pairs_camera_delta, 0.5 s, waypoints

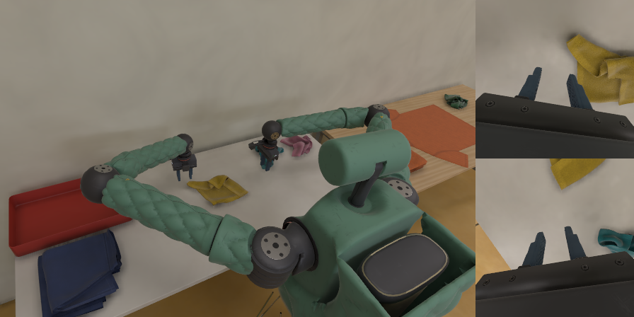R 132 35 1509, -8 76 64, -48 -60 64, 35. L -259 91 1526, -8 76 64, 94 -16 31, 45. Base. Camera 1990, 9 -76 -65

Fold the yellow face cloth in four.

R: position x=+0 y=+0 z=-1 | L: position x=-5 y=-1 z=+18 rotation rx=+0.9 ry=-1.7 rz=-2.8 | base forward=+0 left=+0 turn_left=+0.0
